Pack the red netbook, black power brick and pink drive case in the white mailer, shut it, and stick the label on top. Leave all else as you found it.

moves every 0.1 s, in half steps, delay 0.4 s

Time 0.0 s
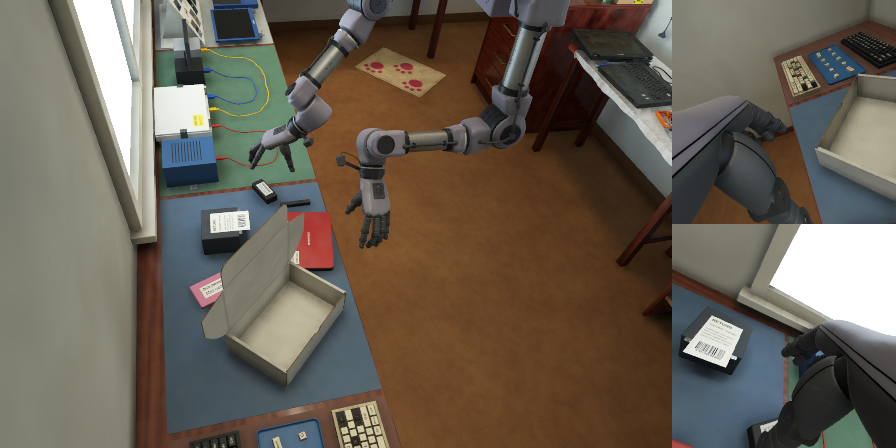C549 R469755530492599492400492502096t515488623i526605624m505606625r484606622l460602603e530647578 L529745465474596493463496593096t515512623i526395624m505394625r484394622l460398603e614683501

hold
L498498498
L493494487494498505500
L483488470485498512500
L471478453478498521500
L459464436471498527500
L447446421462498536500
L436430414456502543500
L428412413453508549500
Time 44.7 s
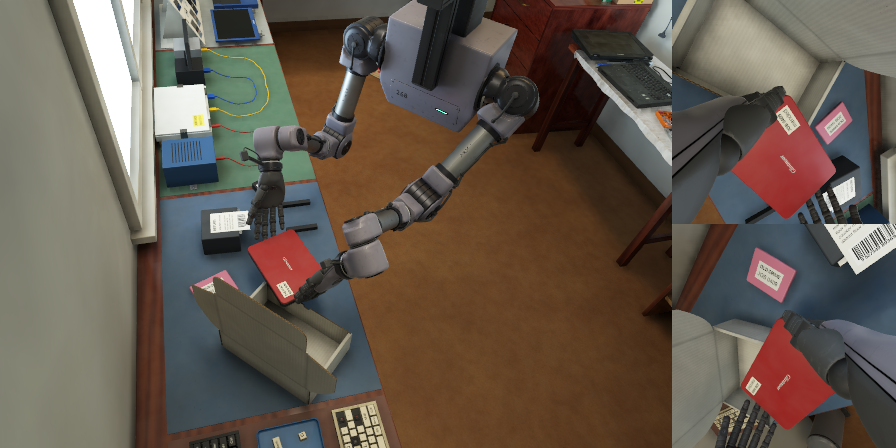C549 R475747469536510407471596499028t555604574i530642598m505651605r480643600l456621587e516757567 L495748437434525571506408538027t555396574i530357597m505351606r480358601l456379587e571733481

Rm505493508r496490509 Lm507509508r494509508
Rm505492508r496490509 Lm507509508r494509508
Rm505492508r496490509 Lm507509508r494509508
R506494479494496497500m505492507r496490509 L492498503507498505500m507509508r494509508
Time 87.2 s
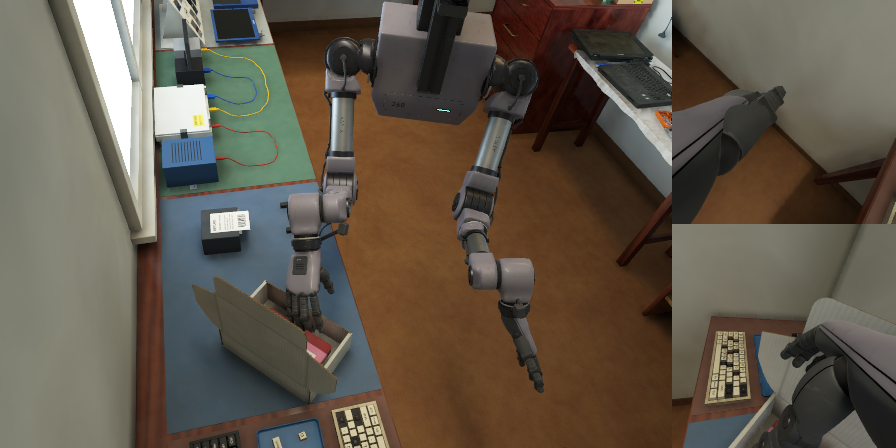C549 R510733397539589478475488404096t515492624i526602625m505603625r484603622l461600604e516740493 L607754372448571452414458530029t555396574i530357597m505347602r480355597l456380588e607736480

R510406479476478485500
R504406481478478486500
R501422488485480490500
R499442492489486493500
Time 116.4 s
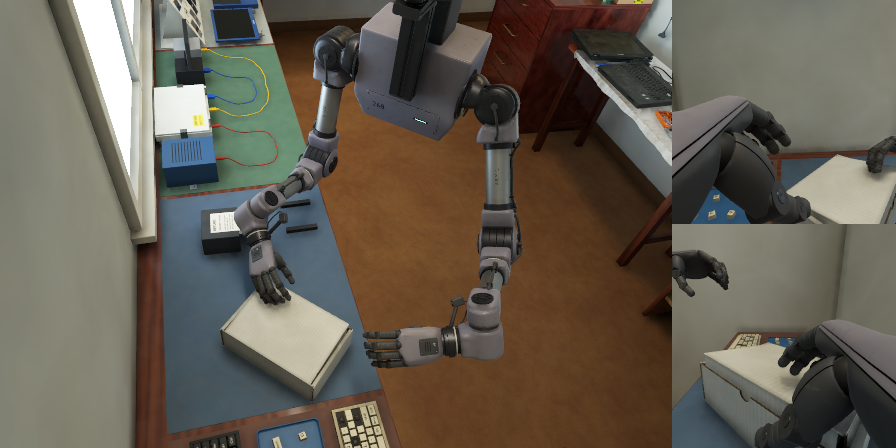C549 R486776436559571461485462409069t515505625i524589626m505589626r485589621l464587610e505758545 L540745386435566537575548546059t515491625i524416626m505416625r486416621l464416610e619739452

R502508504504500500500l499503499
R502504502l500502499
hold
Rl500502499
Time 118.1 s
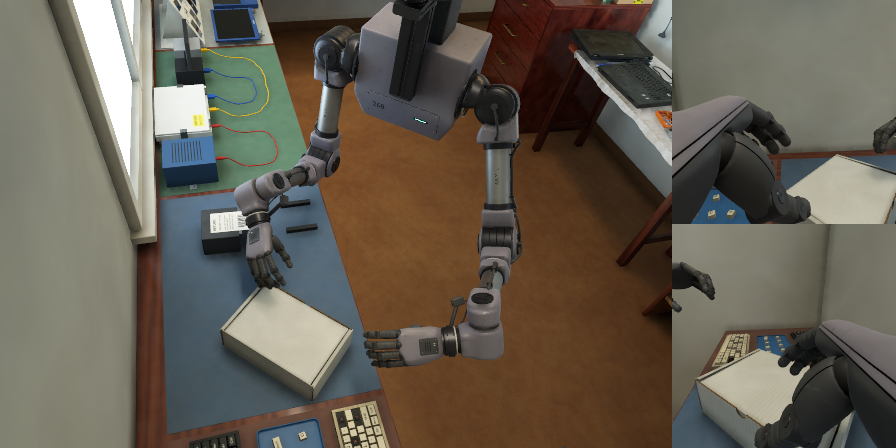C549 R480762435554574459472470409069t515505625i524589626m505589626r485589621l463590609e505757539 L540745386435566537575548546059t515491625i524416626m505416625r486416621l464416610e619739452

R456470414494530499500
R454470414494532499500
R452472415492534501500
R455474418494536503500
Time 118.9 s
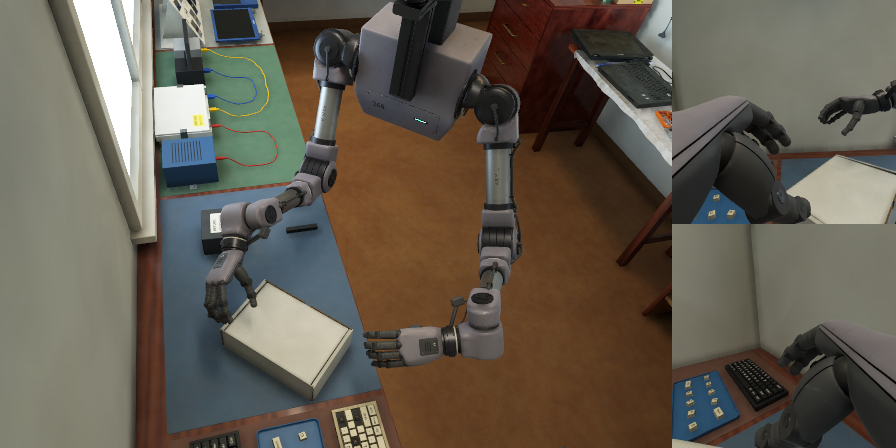C549 R458750399533568435436465431070t515505625i524589626m505589626r485589621l463590609e503744510 L540745386435566537575548546059t515491625i524416626m505416625r486416621l464416610e619739452

R497498472
hold
R500500500
hold
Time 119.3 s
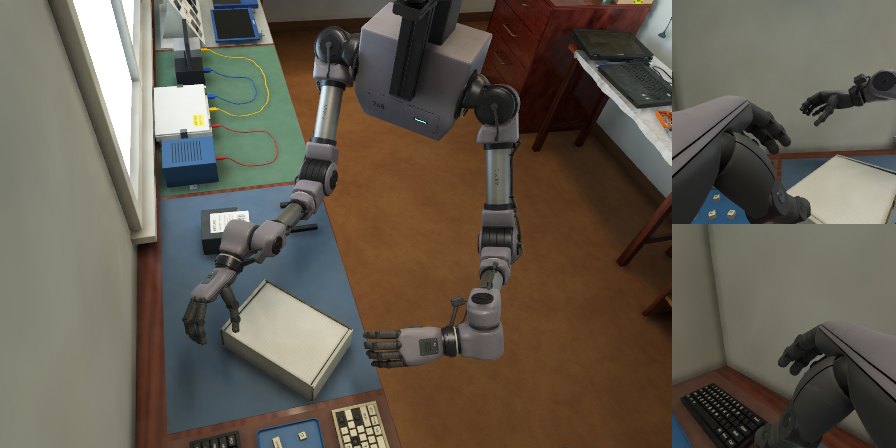C549 R451746383516567428424462448070t515505625i524589626m505589626r485589621l463590609e503734499 L540745386435566537575548546059t515491625i524416626m505416625r486416621l464416610e619739452

hold
B500496503
B501488508
B501479513
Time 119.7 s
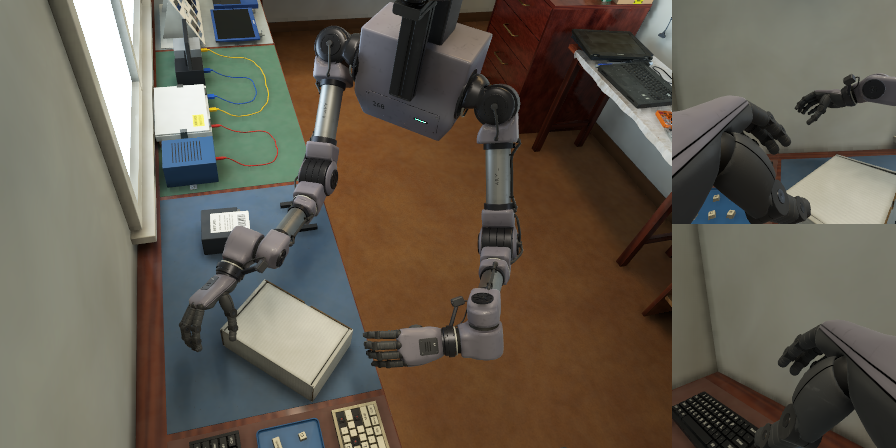C549 R451746381514567427423461450070t515505625i524589626m505589626r485589621l463590609e503733498 L540745386435566537575548546059t515491625i524416626m505416625r486416621l464416610e619739452

B502471519
B502463524
B503456529
R498500500 B504450533
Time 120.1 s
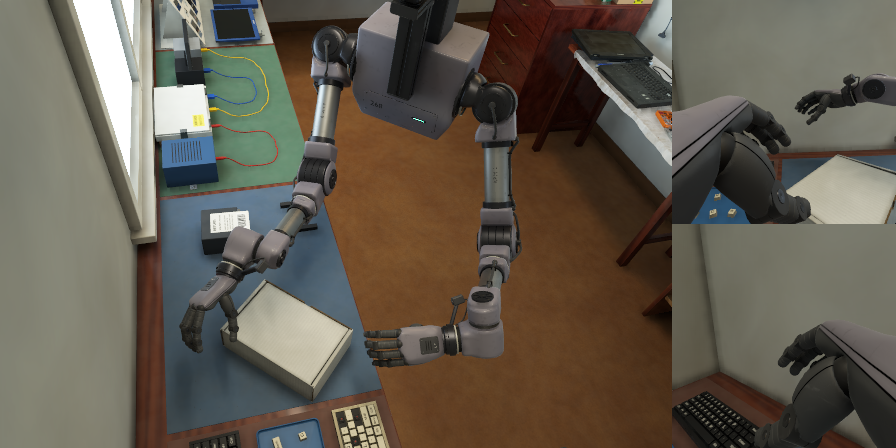C549 R450746380515567427424461448070t515505625i524589626m505589626r485589621l463590609e500733499 L540745387434566535574548548059t515491625i524416626m505416625r486416621l464416610e617739455

B505444537
B505439540
B505436541
B505433543
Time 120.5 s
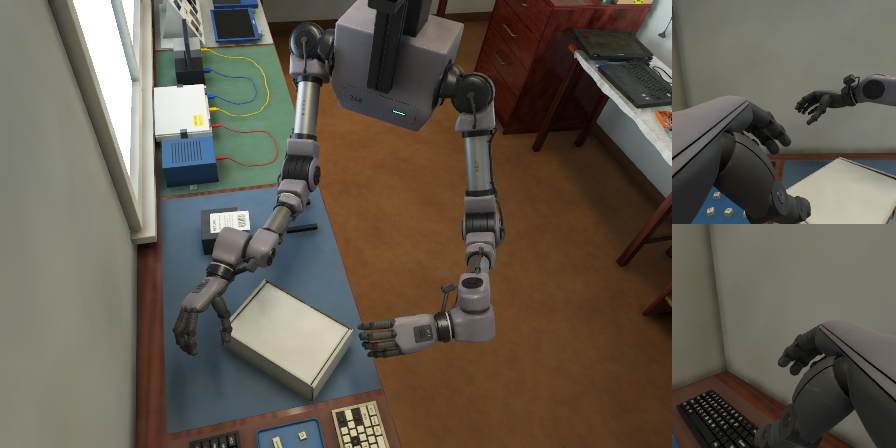C549 R447746378521567429429461442070t515505625i524589626m505589626r485589621l463590609e487733501 L536745393431566530569548554059t515491625i524416626m505416625r486416621l464416610e607739467

B506432545
B507430547
B506430546
B506432545
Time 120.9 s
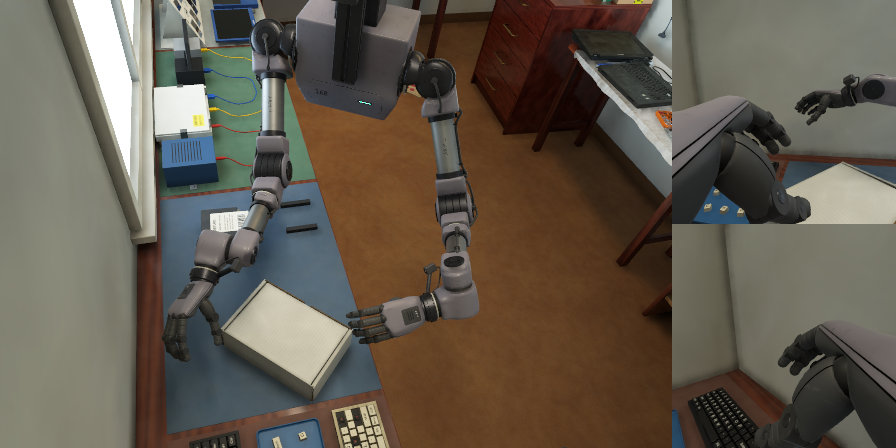C549 R443746376530567432436461433070t515505625i524589626m505589626r485589621l463590609e466733502 L529745401428566521562548562059t515491625i524416626m505416625r486416621l464416610e590739484

B506434543
B505437541
B505442538
B504448535
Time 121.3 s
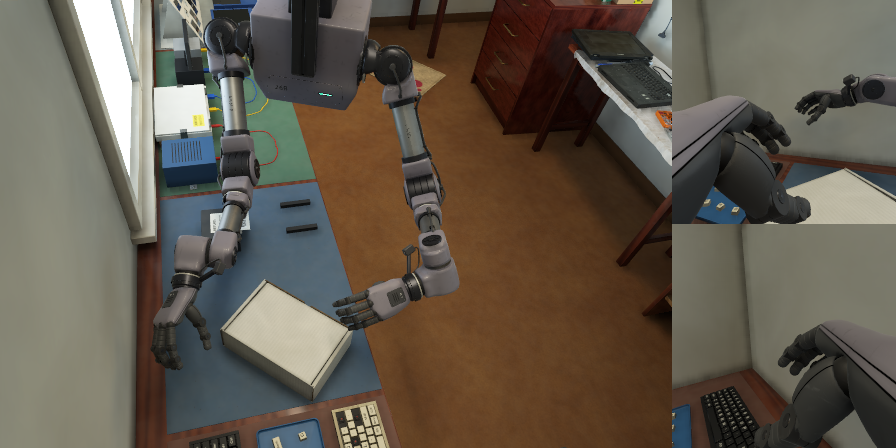C549 R439746372539567437446461425070t515505625i524589626m505589626r485589621l463590609e445733500 L520745409426566511553548570059t515491625i524416626m505416625r486416621l464416610e570739499

B504454531
B503460527
B502468521
B501476515
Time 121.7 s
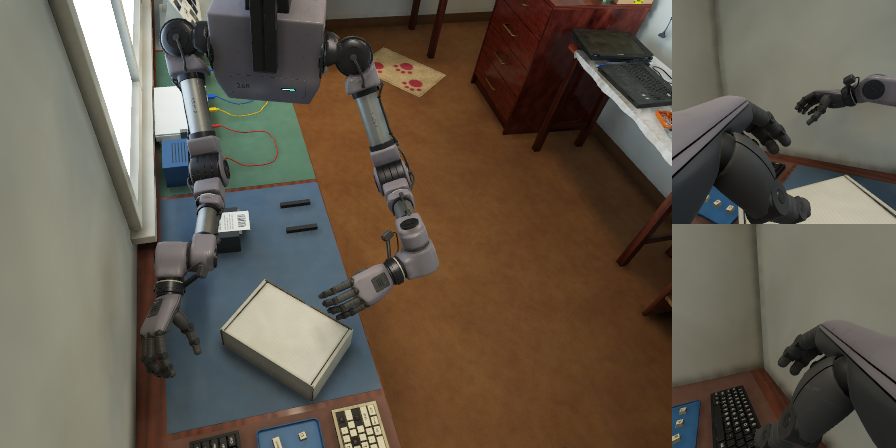C549 R436746368546567442455461419070t515505625i524589626m505589626r485589621l463590609e427733496 L512745414425566502544548576059t515491625i524416626m505416625r486416621l464416610e551739510

B501484510
hold
hold
hold
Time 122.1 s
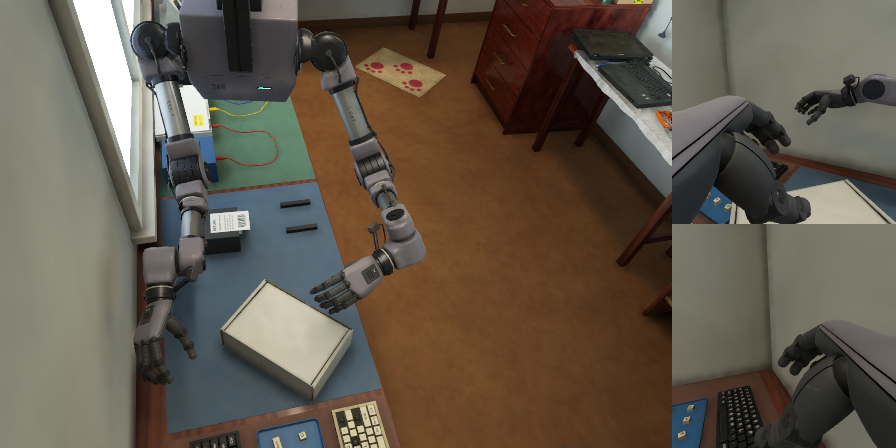C549 R434746365550567445461461417070t515505625i524589626m505589626r485589621l463590609e417733492 L508745417425566497539548579059t515491625i524416626m505416625r486416621l464416610e540739515

hold
hold
hold
hold
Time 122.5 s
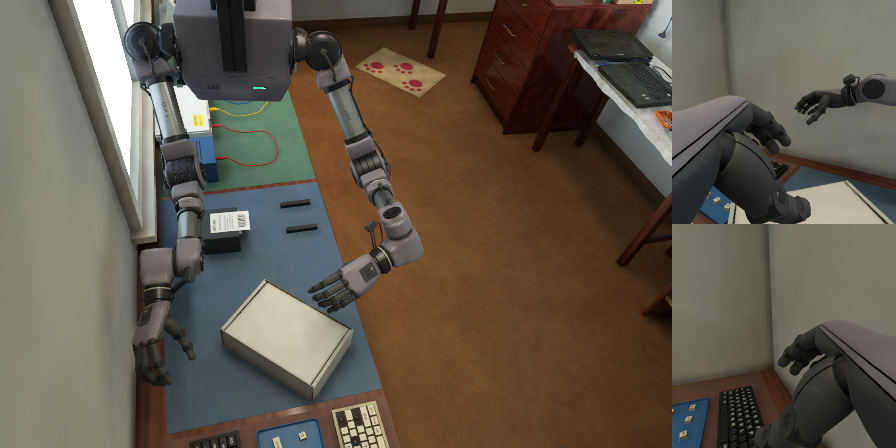C549 R435746365551567446462461416070t515505625i524589626m505589626r485589621l463590609e416733492 L508745417425566496539548579059t515491625i524416626m505416625r486416621l464416610e539739515

L492506517496502500500m500501500r500501500
L482514538492504501500t500497500i500504500m500505500r500505500l501503500
L473526561486508500500t500493500i499507500m500508500r501508500l501506500
L466530576482510500500t500490500i499510500m500510500r501510500l502509500
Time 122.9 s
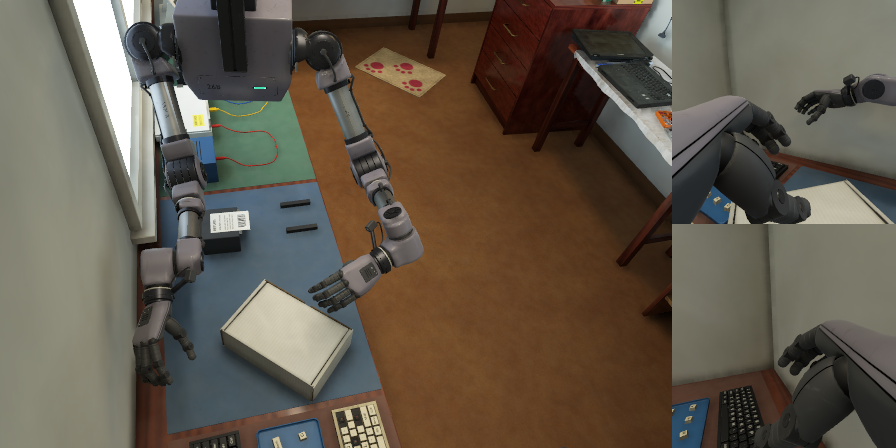C549 R434746365551567446462461416070t515505625i524589626m505589626r485589621l463590609e416733492 L507745417425566496539548579059t515491625i524416626m505416625r486416621l464416610e539739515

L461534587482512502500t500490500i500505500m500505500r500505500l502508499
L461534587482512502500t500497500i500505500m500505500r500505500l501502500
L461534585480512500500t500497500i500503500l501503500
L461534585480512500500t500493498i499507499m500504499l500501500
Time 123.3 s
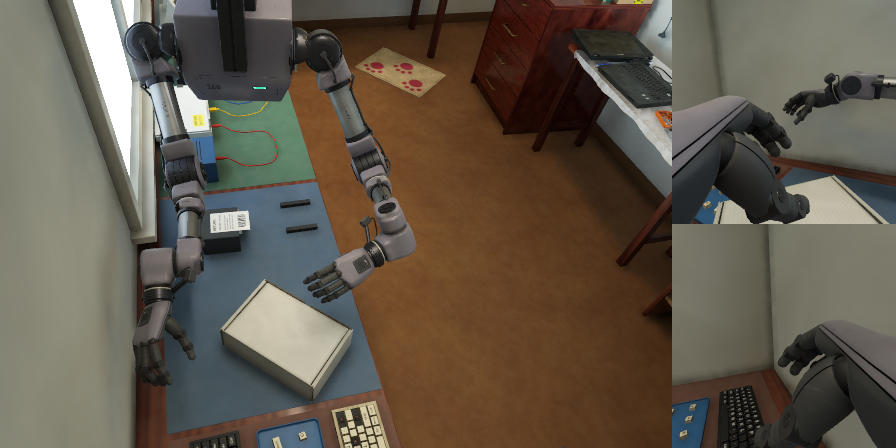C549 R434746365551567446462461416070t515505625i524589626m505589626r485589621l463590609e416733492 L502750429425566494542555572047t515485625i523423626m505423625r487423622l465422610e541745528

L459536589480514502500t500499500i500501500m500501500l500500499
L461534587482512502500t500499500l500501500
L461534587482512500500i500498500
L461534585482512500500
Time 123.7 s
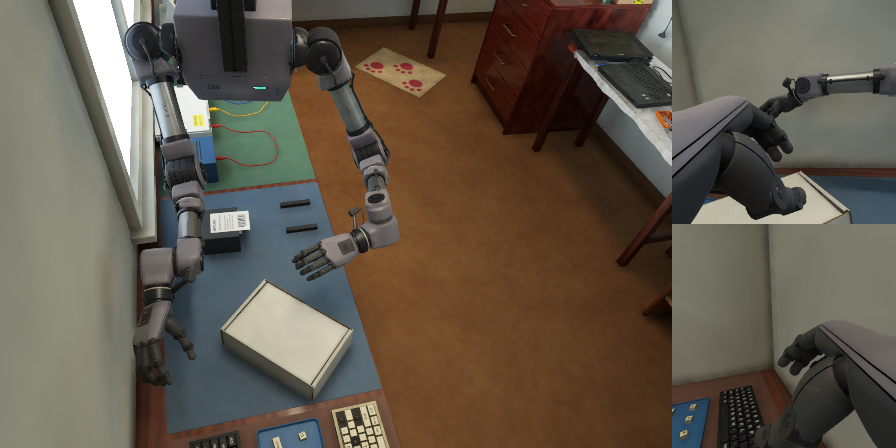C549 R434746365551567446462461416070t515505625i524589626m505589626r485589621l463590609e416733492 L493757448424564490548565559035t515479625i523428626m505428625r487428622l466427610e542748546

L461534585482512500500
L461534587480512500500
L461534589480514502500
L461536587482514502500
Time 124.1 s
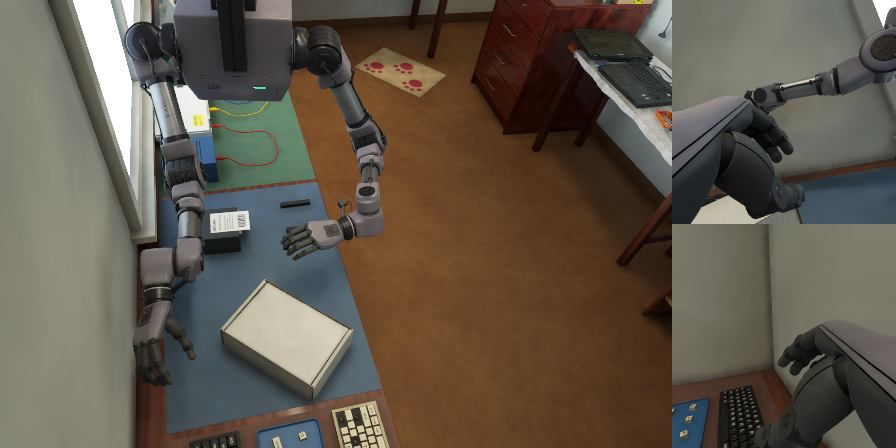C549 R434746365551567446462461416070t515505625i524589626m505589626r485589621l463590609e416733492 L485764467423562488552573544034t515478625i523428625m505428625r487428622l467427610e541750562

L461534585482512500500
L459536585482512500500
L456538577482512500500
L454536561486510500500
